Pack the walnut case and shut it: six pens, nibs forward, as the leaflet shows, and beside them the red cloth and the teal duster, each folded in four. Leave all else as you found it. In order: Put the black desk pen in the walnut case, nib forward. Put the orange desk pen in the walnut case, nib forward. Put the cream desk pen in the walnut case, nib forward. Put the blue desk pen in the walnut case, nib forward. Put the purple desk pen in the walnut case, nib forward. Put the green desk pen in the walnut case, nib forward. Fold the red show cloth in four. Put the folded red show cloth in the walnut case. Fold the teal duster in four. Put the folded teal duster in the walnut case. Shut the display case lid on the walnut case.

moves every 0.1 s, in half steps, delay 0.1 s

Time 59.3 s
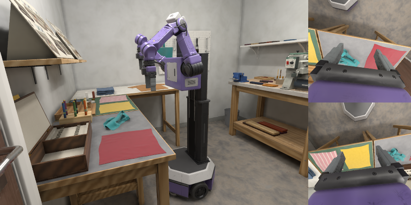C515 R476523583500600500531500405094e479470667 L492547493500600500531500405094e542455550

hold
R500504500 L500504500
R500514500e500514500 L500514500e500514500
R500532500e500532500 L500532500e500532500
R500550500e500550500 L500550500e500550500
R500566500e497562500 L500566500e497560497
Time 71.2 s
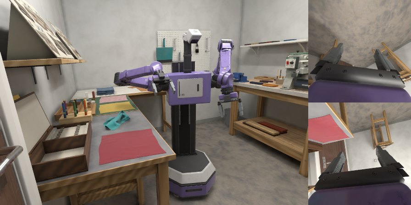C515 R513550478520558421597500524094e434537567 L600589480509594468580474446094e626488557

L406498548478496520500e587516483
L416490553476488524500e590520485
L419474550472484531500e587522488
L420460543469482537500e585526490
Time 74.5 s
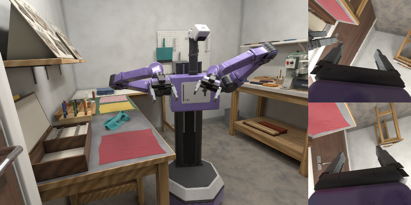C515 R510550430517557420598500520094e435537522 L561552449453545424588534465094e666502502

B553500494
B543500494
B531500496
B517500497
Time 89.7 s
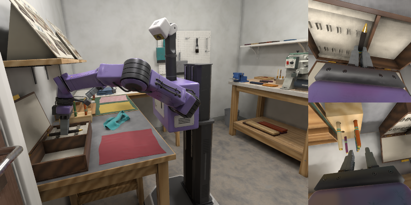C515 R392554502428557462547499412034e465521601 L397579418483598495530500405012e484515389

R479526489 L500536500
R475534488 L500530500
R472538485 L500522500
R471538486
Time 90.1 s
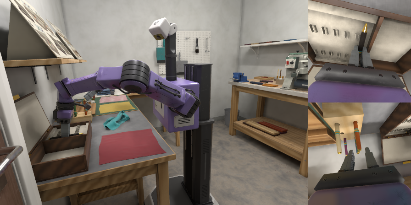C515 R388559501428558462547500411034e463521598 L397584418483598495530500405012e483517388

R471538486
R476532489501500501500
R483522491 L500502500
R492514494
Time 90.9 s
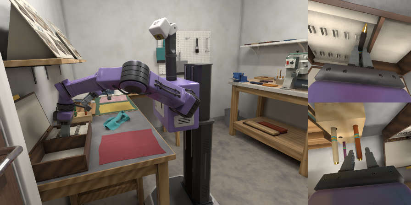C515 R384564499427557462547500412012e459520595 L397584418483598495530500405022e483517388

hold
hold
R500498500 L500498500
R500486500e501504504 L500484500
R500468500 L501466501
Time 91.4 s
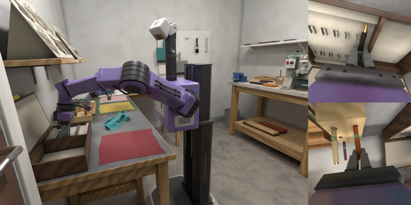C515 R384564499427557462547500412012e459520595 L397584418483598495530500405017e483517388

R501440499 L511440515498500504500e515478502
R507422499499498499500 L521422532495500510500e527464503
R530426494500496492500 L543422561495500518500
R556442487502492485500 L559432585495502527500
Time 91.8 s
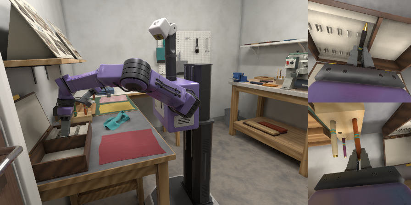C515 R385557498428558462547500412012e461518595 L399576420481598494530500405017e486512389

R569468469504488472500 L568446603497504535500
R569490451504484463500 L570456609501506543506e567448493
R561504433506480456500 L566466605508510547500
R553510424506478454500 L558474596512514549504
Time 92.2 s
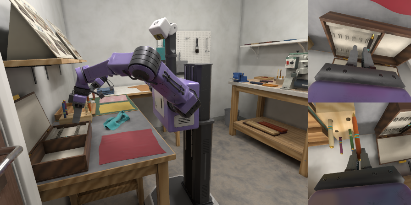C515 R395552493441569459552494415012e462513592 L409567437461592493528505404023e495504389

R550512421506478451500 L551478589515516549500
R550512421505478449500e456484434 L547478584515518549503
R553510422505478449500 L546478580516518547500e545486484
R554508423504476451500 L546478580516518547503e539488489
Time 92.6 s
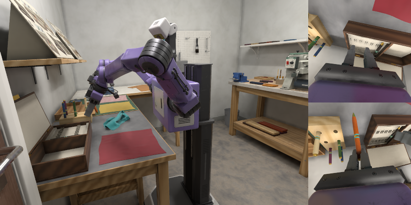C515 R402554482465583456558483421012e456510582 L416563450439579503517517403029e504500386

R553508424505478452500 L545478578518518549500e531490493
R548506428505478455500 L546478577518518549500e526490498
R541504441503482462500 L546478577516518547500e513492502
R530504456503486470500 L545478573516516545504
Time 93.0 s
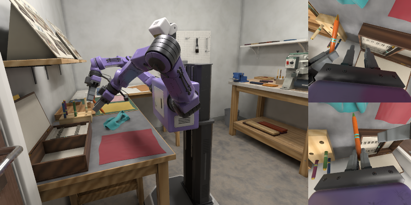C515 R409555471490589456561471427012e450509572 L423560461422561515503528404032e508499386

R520502474 L538480563513514537500
L528484548510512529500
R506500495 L517490530
hold
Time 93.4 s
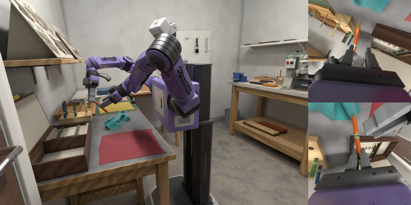C515 R412555468498590457562467429012e448510568 L428558469414546523492533406036e507498387

hold
hold
hold
hold
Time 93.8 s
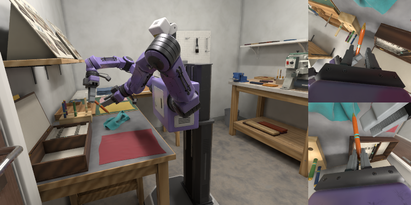C515 R412555468498590457562467429012e448510568 L428557470414544524491533406036e507499387

L496502501
L491504502
L479510506499500501500
L470516509497502503500
L461520511
L460520512497502506500
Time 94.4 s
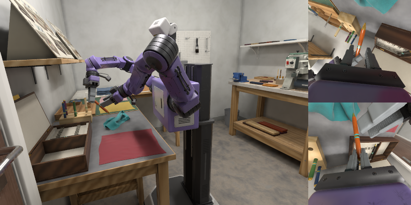C515 R412555468498590457562467429012e448510568 L424559471413544524490532406036e503499388

L467516511498502504500
L476512509
L486508505499502501500
hold
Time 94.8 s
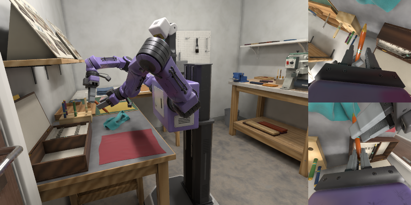C515 R412555468498590457562467429012e448510568 L420561472413543524489531406036e498501390

hold
L499500501500500500470
hold
hold
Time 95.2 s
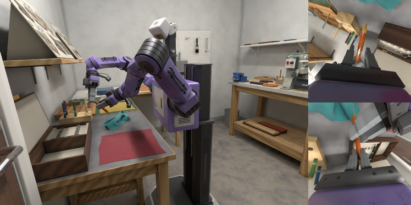C515 R412555468498590457562467429012e448510568 L419562472413543524489531406012e498501390

hold
R500500500500500500518
hold
hold
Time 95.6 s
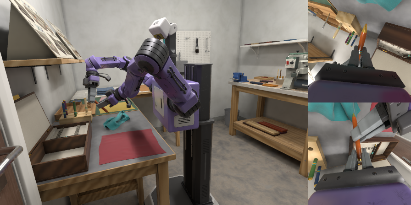C515 R412555468498590457562467429030e448510568 L419562473413543524489531406012e498501391

hold
R500496503
R498478515
R494458535 L500500497
R485448563498504510500 L498502491499498496500
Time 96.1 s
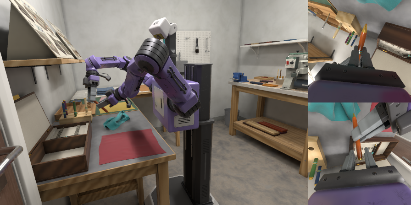C515 R412553469498590457562467429030e448509569 L419562472413543524489531406012e498501391

R472450585498510521500 L495504480496496490500
R462472597497514532500e543512588 L489510461493492477500
R455492599495518539500e544524595 L485512443490488466500
R451510597494520544500e543536597 L482514427488486457500
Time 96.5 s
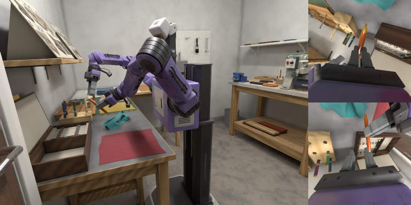C515 R407547482484588456561473426030e454510580 L418563468416551520494529404012e500499390

R448518594494522546500e544542593 L479516418486484453500
R448520594494522546500e544550590 L480516416488482451500
R448520594495522548500 L480516413487482450500
R448518594495520548500 L481516414488482449500
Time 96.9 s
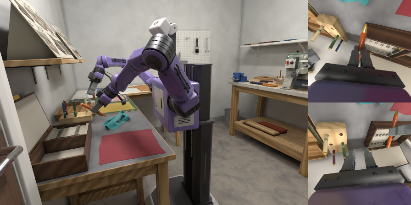C515 R398550498456579456557486419030e460517594 L415566454432572508511521403012e504498389

R448518594495520548500 L480518413487482447500e478518493
R451516591494520546500 L481518414487484447500e468520497
R455516587494520544504 L477520413487484447500e459522502
R463514572496516537500 L470524411487484447500e449526512
